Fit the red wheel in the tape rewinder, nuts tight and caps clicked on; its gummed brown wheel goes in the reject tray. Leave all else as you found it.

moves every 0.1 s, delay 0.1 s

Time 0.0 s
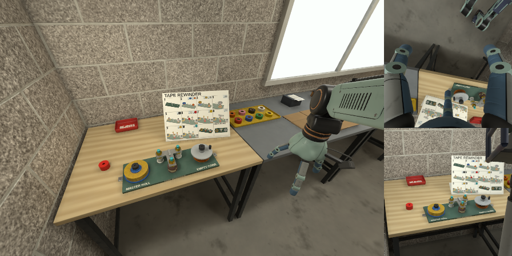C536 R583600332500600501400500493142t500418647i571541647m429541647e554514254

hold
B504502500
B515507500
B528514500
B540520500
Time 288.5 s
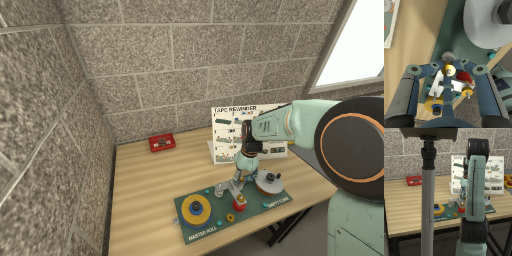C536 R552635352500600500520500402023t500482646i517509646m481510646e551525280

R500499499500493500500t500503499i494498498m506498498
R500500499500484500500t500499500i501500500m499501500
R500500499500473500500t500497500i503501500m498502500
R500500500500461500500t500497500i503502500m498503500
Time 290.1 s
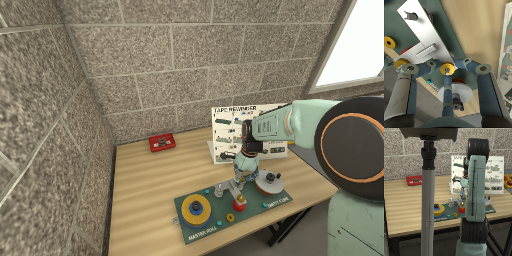C536 R552635352500600500549500587034t500475646i522512647m478513647e552525279

R500500500500449500500
R500500500500450500500
R500500500500450500500
R500500500499449500500
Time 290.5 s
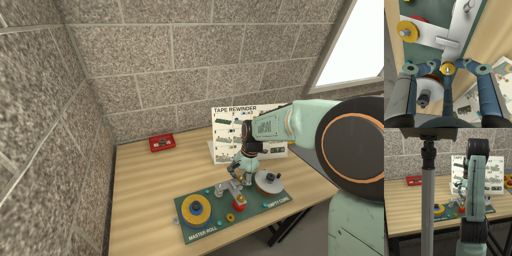C536 R552635352500600500483500599034t500475646i522512647m478513647e551525279

R500500500499449500500
R500500500500450501500
R500500500500450501500
R500500500500450500500
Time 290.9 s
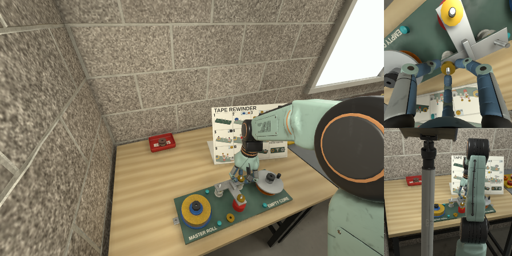C536 R552635352500600500414500551034t500475646i522512647m478513647e552525280

R500500500500449500500
R500500500500449500500
R500500500500451500500
R500500500500458500500
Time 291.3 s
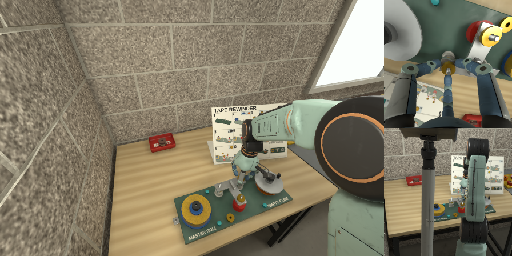C536 R552635352500600500401500485034t500475646i522512647m478513647e552525280

R500500500500467500500
R500500500500482500500
R500500500500494500500
hold
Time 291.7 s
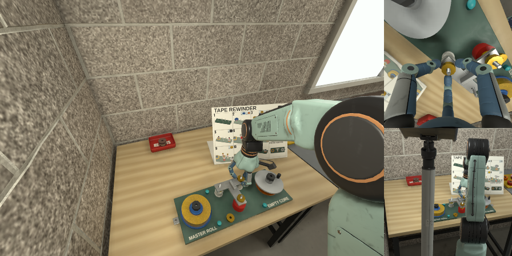C536 R552635352500600500420500441034t500475646i522512647m478513647e551525280

hold
R500500500500501500500t500504500i495498500m505497500
R500500500500502500500
R500500500500505500500t500504500i495498500
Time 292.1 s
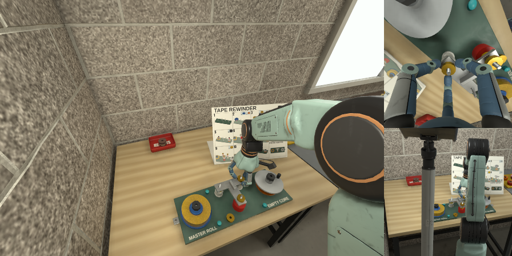C536 R552635352500600500420500440033t500476646i521512647m478512647e551525280

R500500500500510500500t500504501i499500500m505497500
R500500500500520500500t500504500m501500499
R500500500500530500500t500502499i495497498m504497498
R500501500500540500500t500507496i487493494m511493494
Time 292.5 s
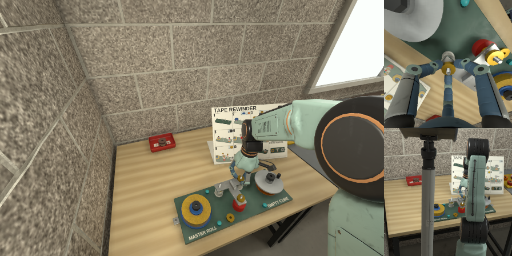C536 R552635352500600500411500455026t500480647i520511647m482511647e552525279

R500501500500549500500t500510495i483491492m514490493
R500500500500553500500t500511495i483492492m514490493
R500500501500554499500t500512494i481491490m516489491
R500500501500554499500t500514493i480490489m518489490
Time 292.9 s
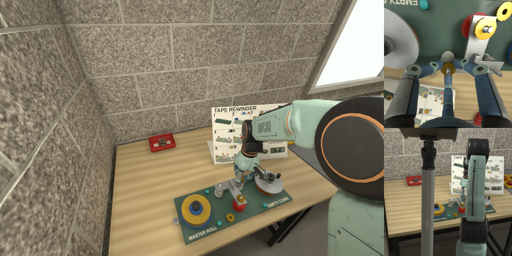C536 R552635351500600500403500524024t500480646i518509647m483510646e552525280

R500500501500554500500i479490489
R500500501500554500500
R500500501500553499500
R500500501501553499500
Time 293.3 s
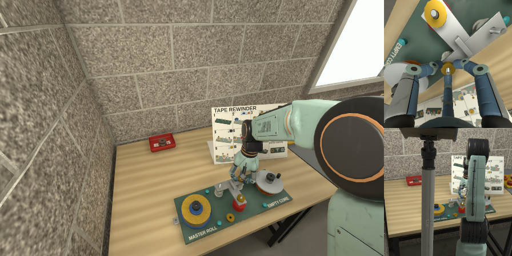C535 R552635352500600500451500587023t500480646i518509646m483510646e551525280

R500500501501554500500
R500500501500555500500
R501500501500554500500
R500500501500554499500
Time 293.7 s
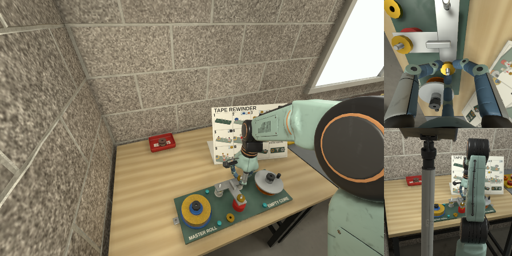C535 R552635352500600500530500595023t500480646i518509646m483509646e551525280

R500500500500553499500i480492490
R500500501500547500500
R500500501500540500500
R500500501500534499500
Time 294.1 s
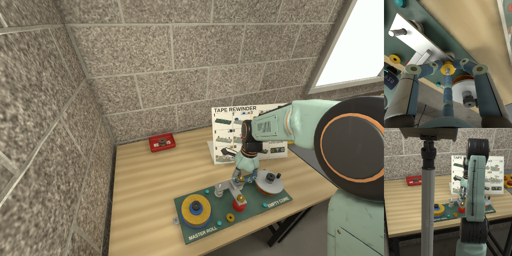C535 R552635352500600500591500541024t500480646i518507646m483510646e552525280

R500500501500529499500t500515493i478496490m516486490
R501500500500524500500t500515493i478498490m515483490
R501500500500520500500i478500490m514480489
R500500500500516500500
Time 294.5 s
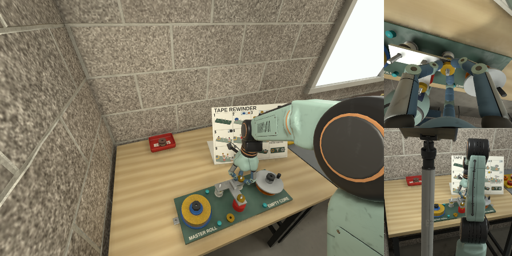C536 R552635352500600500600500504023t500480646i518504646m485514646e552525280

R500500500500512500500i478501490m513479489
R500500500500507500500
Ri477502490m513479489
hold
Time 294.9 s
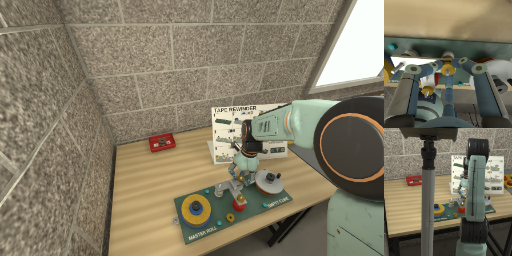C536 R552635352500600500599500486023t500480646i518505646m484512646e552525280

hold
Rt500508497i490498496m508491495
Rt500499500i501498500m501501500
Rt500498500i503499500m499502500
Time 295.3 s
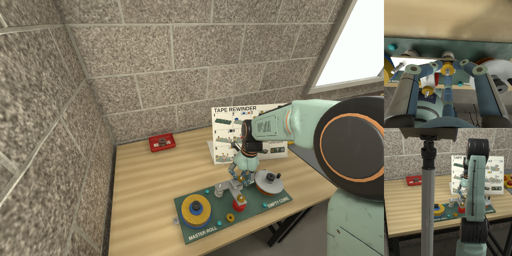C536 R552635352500600500599500486023t500480646i516510646m482510647e551525280

Rt500496500i504501500m497503500
Rt500494500i506503500m495503500
Ri505504500m495502500
Rt500498500m497500500
